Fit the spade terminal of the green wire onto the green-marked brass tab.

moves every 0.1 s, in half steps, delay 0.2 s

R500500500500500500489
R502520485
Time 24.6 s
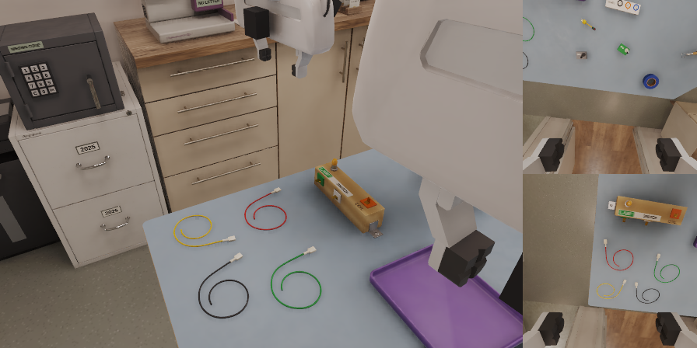C536 R506556395500600500554500416080e616457396 L525534267500600500554500416080e645470253

R505550461500502500476
R510574442501504498500
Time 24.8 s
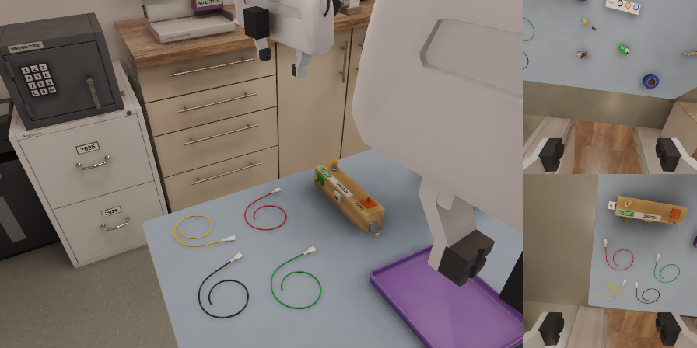C536 R506557394500600500554500416073e615457396 L526534266500600500554500416080e645470253

R510580434500504500485
R511584432500504500500
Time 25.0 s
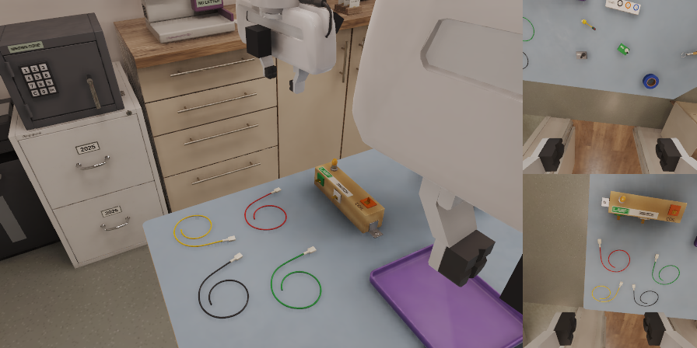C536 R507567386501600501552500415049e610456396 L525534267500600500554500416080e645470253

R511586432500504500487
R511586432500504500500
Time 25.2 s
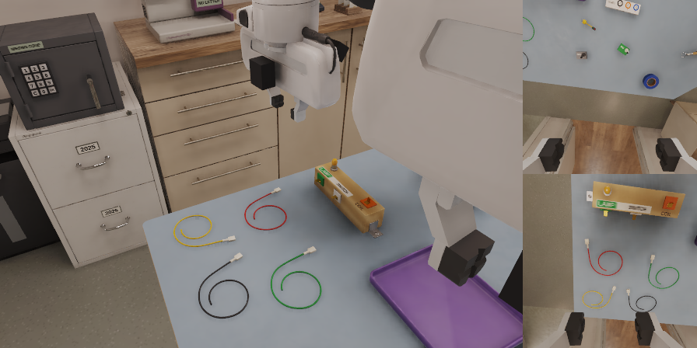C536 R509577378501600501551500414036e603455395 L526534267500600500554500416080e645470253

R511584432500504500489
R510584434
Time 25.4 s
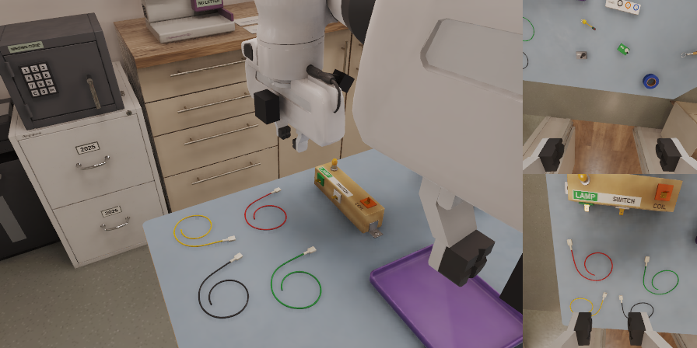C536 R510586371502600502549501413023e593455393 L526534266500600500554500416080e645470253

R509586435497502501496
R507582446497504501500
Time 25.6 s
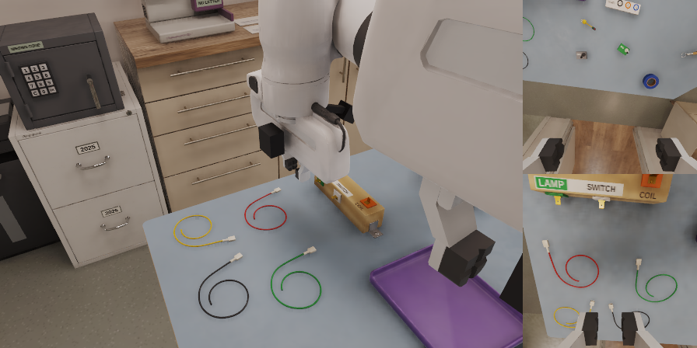C536 R511593365502600502549501413020e581456391 L526534266500600500554500416080e645470253

R507574458
R503558472
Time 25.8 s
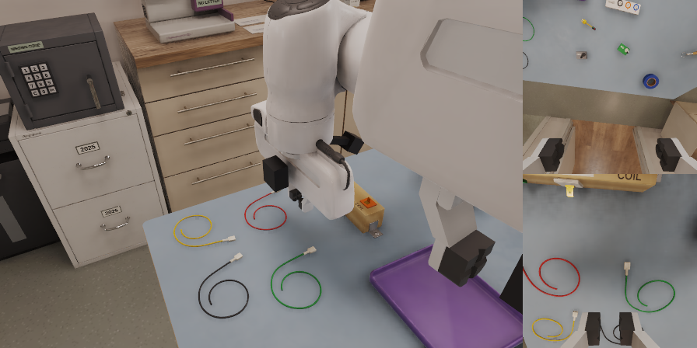C536 R512602359502600502547501412016e569459389 L526534267500600500554500416080e645470253

R502540485
R500522493
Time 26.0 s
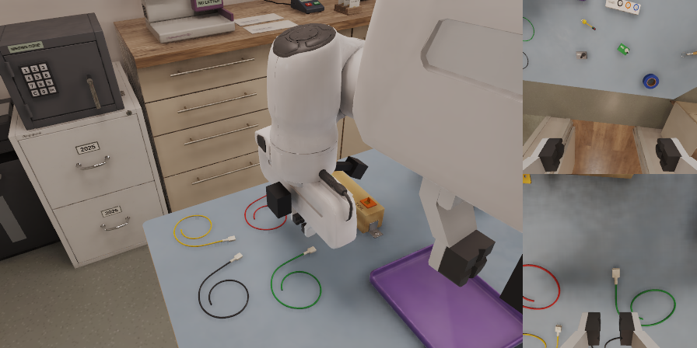C536 R512610356502600501547500412016e561463387 L526534266500600500554500416080e645470253

hold
hold
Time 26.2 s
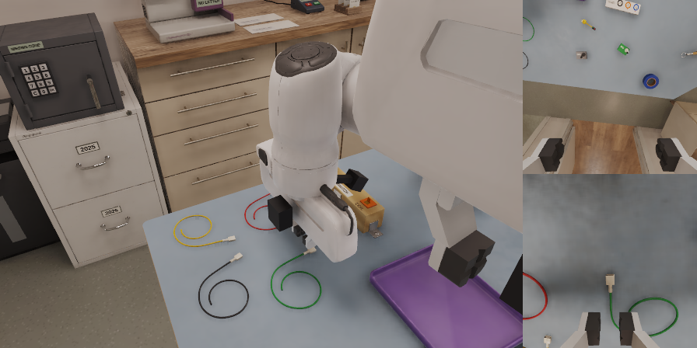C536 R513612355502600501547500412016e558464386 L525534266500600500554500416080e645470253

R500502500
R499514502500498500500
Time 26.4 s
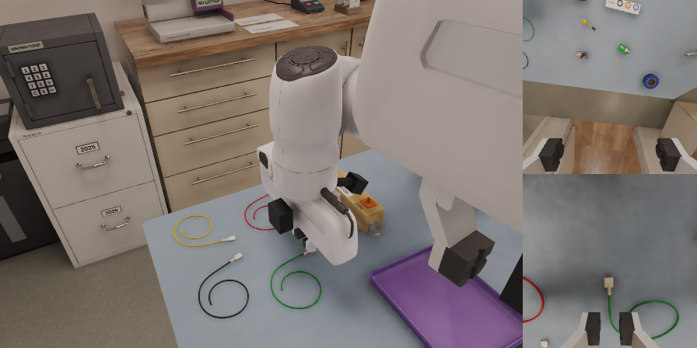C536 R512612355502600501547500412016e557464386 L525534266500600500554500416080e645470253

R501528503
R502530501500498500500
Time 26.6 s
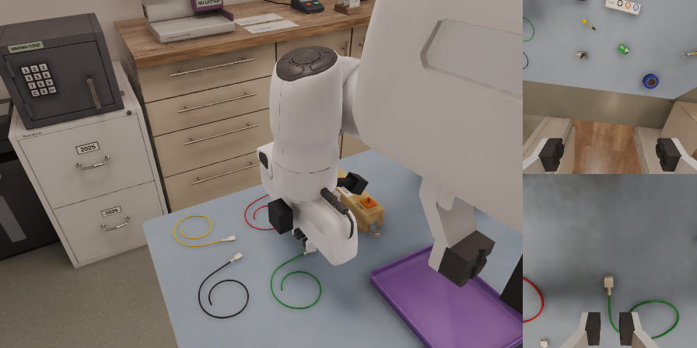C536 R512614355502600501548500412016e556465386 L526534266500600500554500416080e645470253

R500524500
R500516500
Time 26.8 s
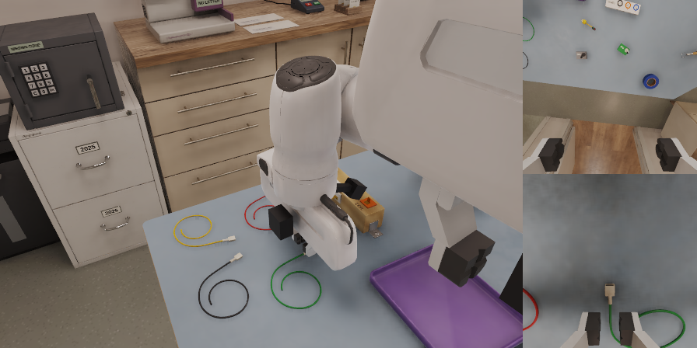C536 R513617355502600501548500412016e553467384 L526534267500600500554500416080e645470253

R500512500
R500506500
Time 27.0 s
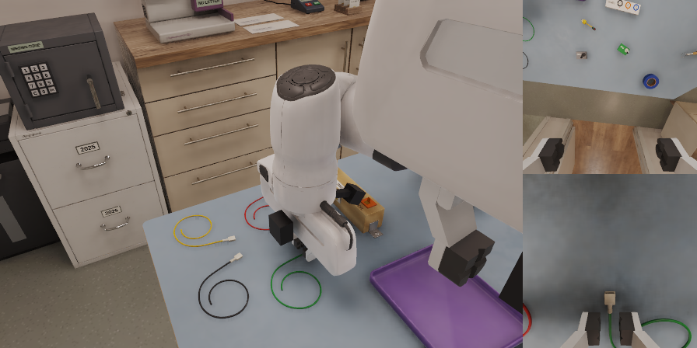C536 R513618355502600501548500412016e551469383 L526534267500600500554500416080e645470253

R500504500
hold
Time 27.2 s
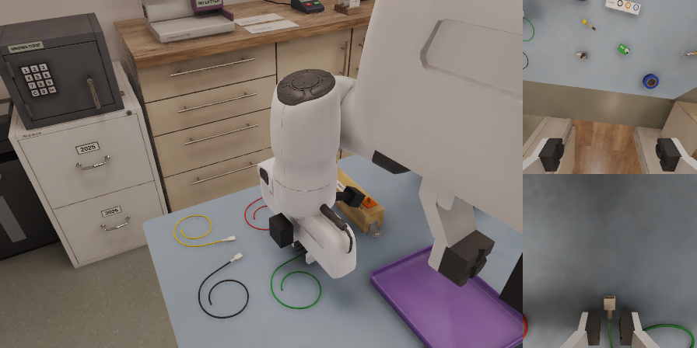C536 R513619355502600501548500412016e550469382 L526534266500600500554500416080e645470253

hold
R500500500500500500484
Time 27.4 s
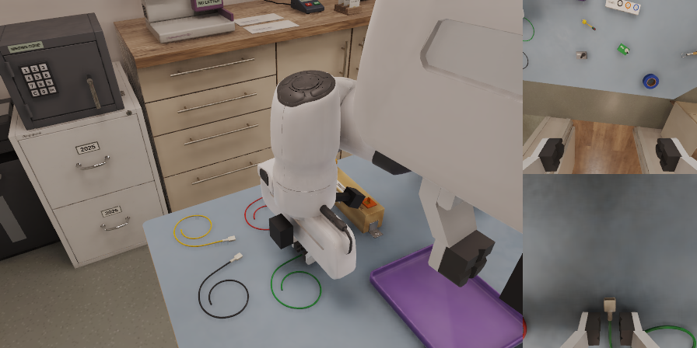C536 R513620355502600501548500412016e550470382 L526534266500600500554500416080e645470253

hold
hold
hold
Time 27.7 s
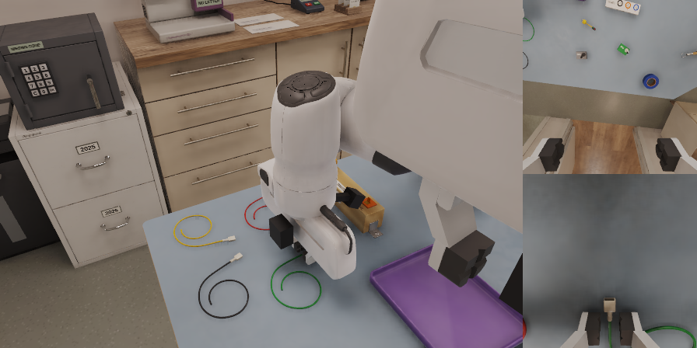C536 R513620355502600501548500412006e550470382 L526534266500600500554500416080e645470253

hold
hold
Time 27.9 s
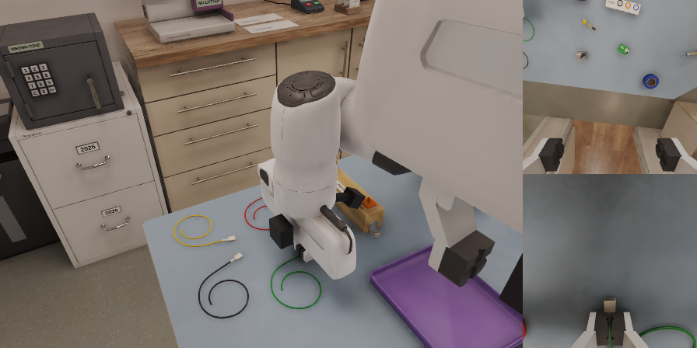C536 R513620355502600501548500412002e550470382 L526534266500600500554500416080e645470253

R499482506
R499464513
R499450528
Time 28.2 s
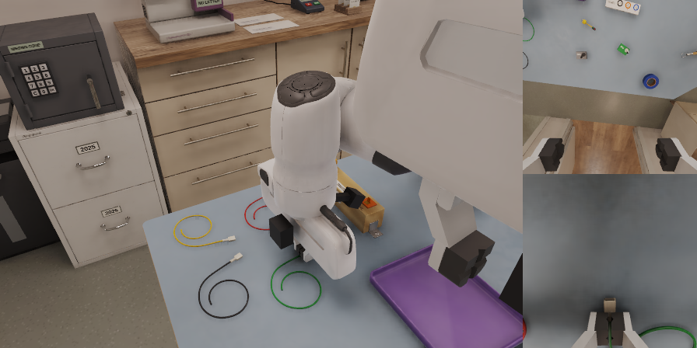C536 R513618356502600501548500412002e551469383 L525534267500600500554500416080e645470253

R500448542 L500500500
R498454560500502500500
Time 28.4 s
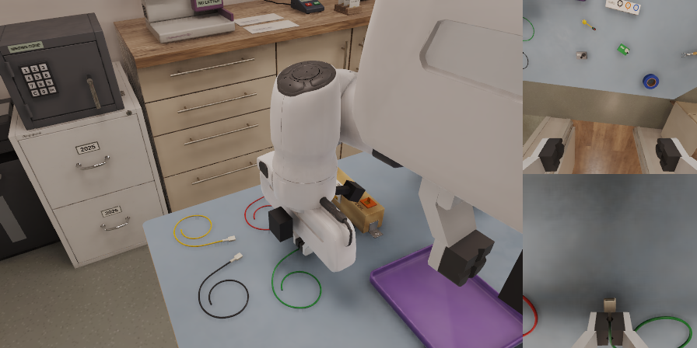C536 R513613359501600501548500413002e556465387 L525534266500600500554500416080e645470253

R499464574501506498500
R498478583501508498500
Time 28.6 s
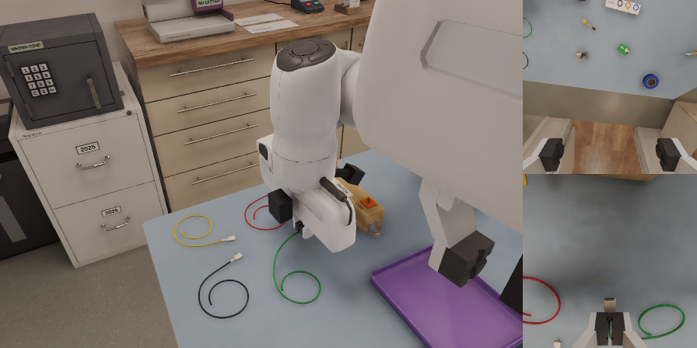C536 R512608363501600501548500413002e563461391 L526534267500600500554500416080e645470253

R497492585501510498500
R497512578502508501500
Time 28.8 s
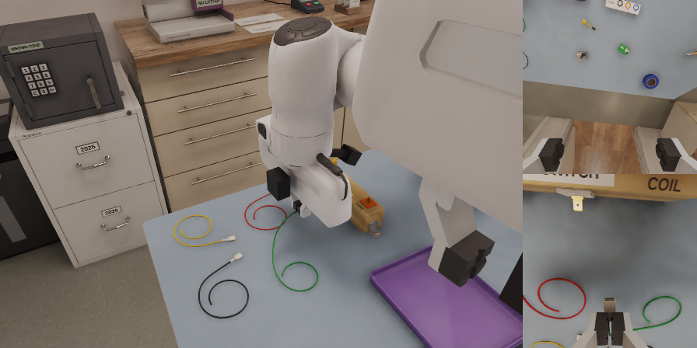C536 R512605374502600500546499411002e568459393 L526534267500600500554500416080e645470253

R498526564502506501500
R504534547
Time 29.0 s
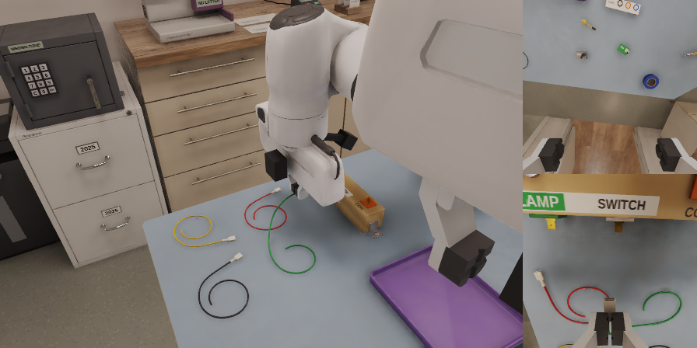C536 R511606383502600500543500410002e567459396 L526534267500600500554500416080e645470253

R505532534
R506524518
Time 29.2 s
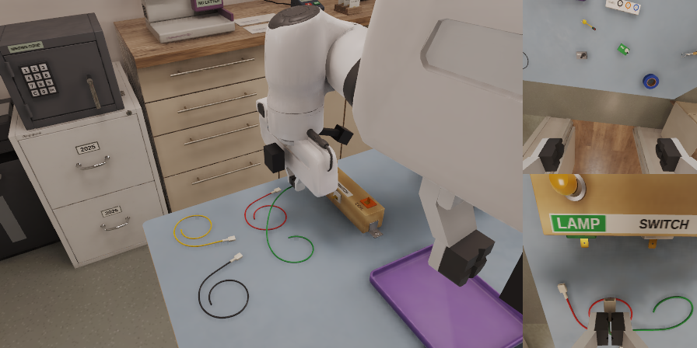C536 R511608387502600501542500409002e562461398 L526534267500600500554500416080e645470253

R505512508
R502504504
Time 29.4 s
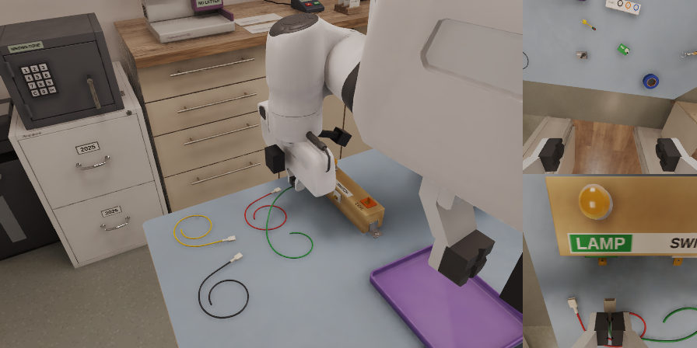C536 R512612390502600501541500409002e559463399 L526534267500600500554500416080e645470253

hold
hold
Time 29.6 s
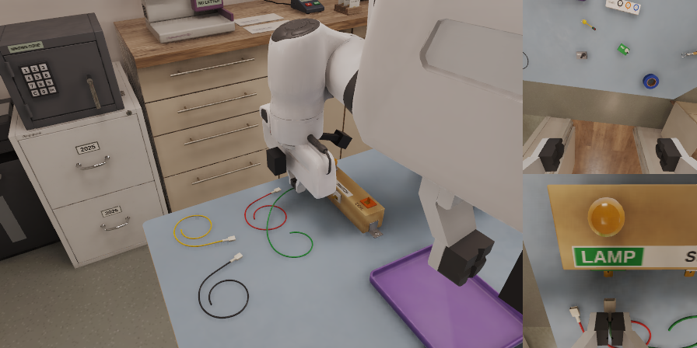C536 R513613391502600501542500409002e558463399 L526534267500600500554500416080e645470253

hold
R510500504
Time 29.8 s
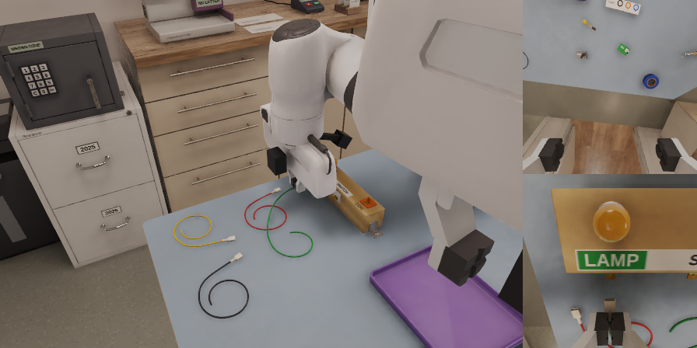C536 R513613391502600501541500409002e558463399 L525534267500600500554500416080e645470253

R519500507
R519500507
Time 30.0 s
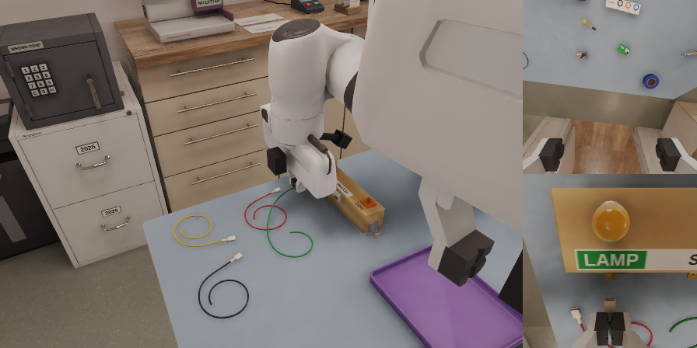C536 R514613392502600501541500409002e558463399 L526534267500600500554500416080e645470253

R515500507
R513502506
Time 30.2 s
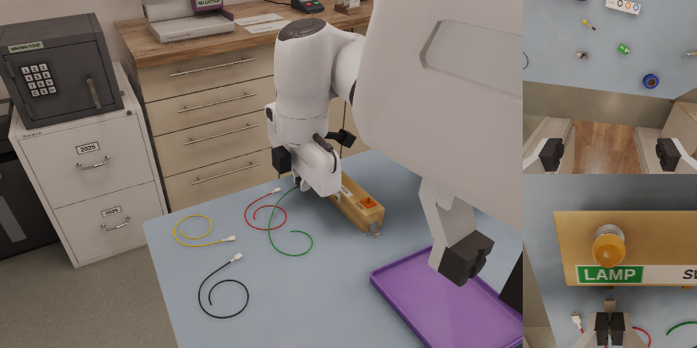C536 R516613392502600501542500409002e559462399 L526534266500600500554500416080e645470253

R510502504
R508502502
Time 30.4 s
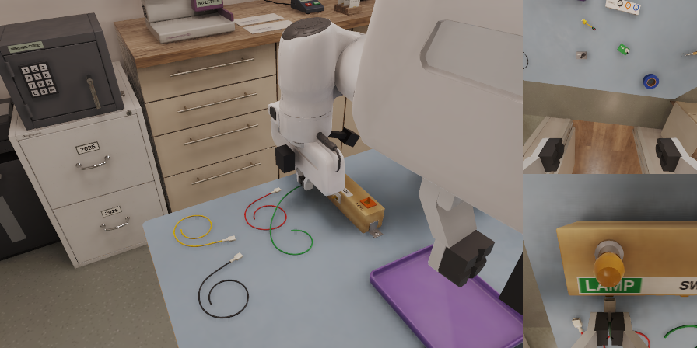C536 R517613393501600501542500409002e559462399 L526534267500600500554500416080e645470253

R508502502499500497500
hold
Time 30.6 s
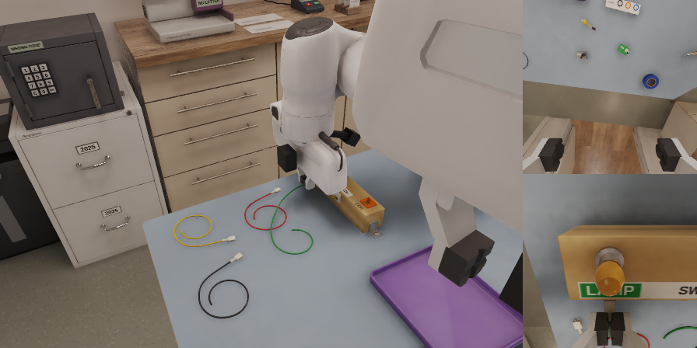C536 R517613393501600501542500409002e560462399 L526534267500600500554500416080e645470253

hold
hold
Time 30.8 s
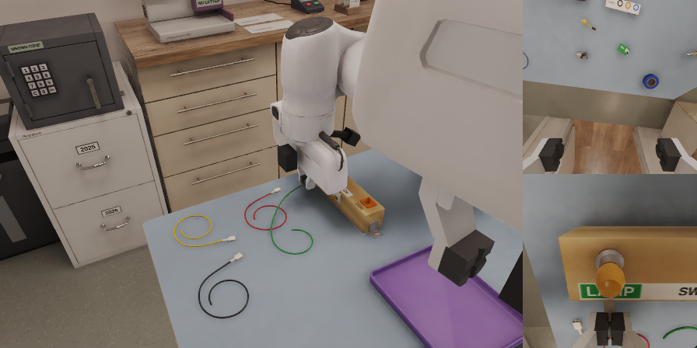C536 R517613393502600500542500409002e560462400 L526534267500600500554500416080e645470253

R510504504
R513504506502500497500
R516506508
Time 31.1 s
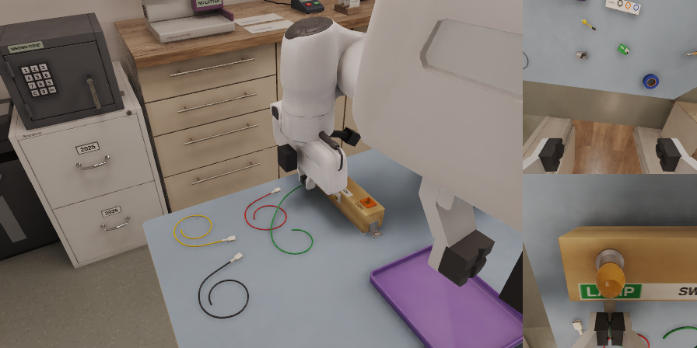C536 R517613393501600500542500409002e560462400 L526534267500600500554500416080e645470253

R519506507
R521506508501500494500
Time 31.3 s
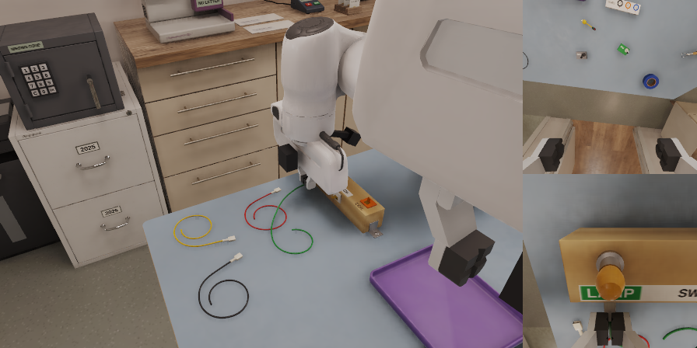C536 R518613393502600501542500409002e560462399 L526534267500600500554500416080e645470253

R523506509
R521506508
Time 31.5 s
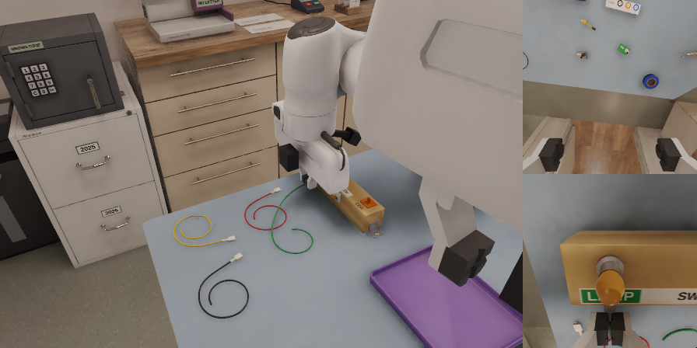C536 R519613394502600501542500409002e560462400 L526534267500600500554500416080e645470253

hold
R523506509
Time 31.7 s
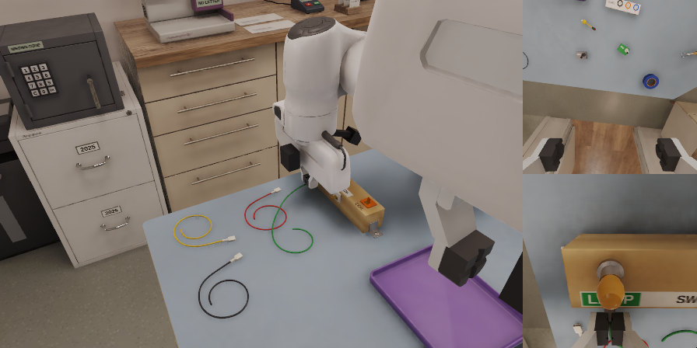C536 R519613394502600501542500409002e560462400 L526534267500600500554500416080e645470253

hold
hold
R515504507
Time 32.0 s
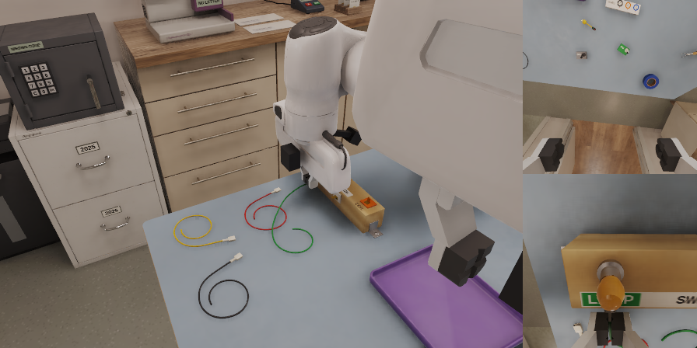C536 R519613394501600501542500409002e560462400 L526534267500600500554500416080e645470253

R508502502502502497500
R503500502500500500500
R498498499499500502500
